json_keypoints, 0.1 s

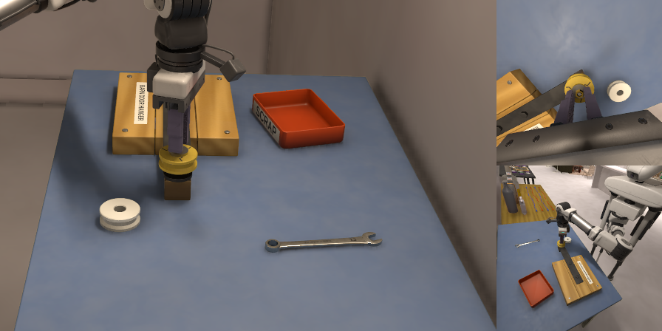R 606 -191 95, 0 0 -100, -62 -79 0, 20. Base. Camera 190 -1199 679, 41 77 -50, 90 -44 7
{"arm": {"points": [606.0, -190.3, 214.7, 618.6, -175.1, 94.7, 594.0, -206.4, 94.8]}, "base": [0.0, 0.0, 0.000]}

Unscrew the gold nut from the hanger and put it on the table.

{"arm": {"points": [606.2, -190.2, 214.7, 614.7, -185.2, 94.7, 598.0, -196.3, 94.7]}, "base": [-0.1, 0.0, 0.000]}
